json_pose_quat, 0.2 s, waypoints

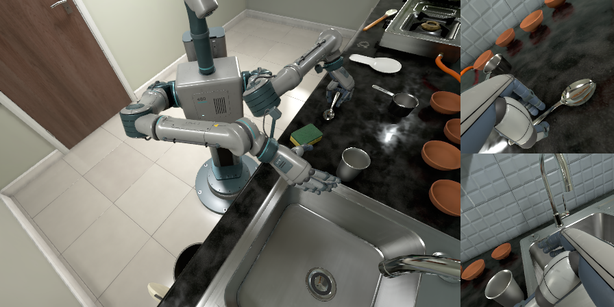R 541 284 1051, -23 84 -50, 96 27 0, 93, tips 15 -10 122, 21 103 119, 4 105 123, -13 105 119, -28 101 98. L 187 488 920, 1 -11 -99, -58 -81 8, 19, tips 15 -30 122, 24 -65 123, 7 -65 123, -8 -31 79, -18 -32 70. Camera 821 68 1534, -58 -2 -81, 9 99 -9
{"right": {"position": [0.541, 0.284, 1.051], "rotation": [0.400, -0.523, -0.689, -0.303], "gripper": 0.093, "thumb": [0.015, -0.010, 0.122], "index": [0.021, 0.103, 0.119], "middle": [0.004, 0.105, 0.123], "ring": [-0.013, 0.105, 0.119], "little": [-0.028, 0.101, 0.098]}, "left": {"position": [0.187, 0.488, 0.920], "rotation": [0.048, 0.952, -0.302, 0.023], "gripper": 0.019, "thumb": [0.015, -0.030, 0.122], "index": [0.024, -0.065, 0.123], "middle": [0.007, -0.065, 0.123], "ring": [-0.008, -0.031, 0.079], "little": [-0.018, -0.032, 0.070]}}

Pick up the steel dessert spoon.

{"left": {"position": [0.187, 0.488, 0.917], "rotation": [0.046, 0.952, -0.302, 0.022], "middle": [0.007, -0.065, 0.124], "ring": [-0.008, -0.032, 0.077], "little": [-0.018, -0.033, 0.071]}}
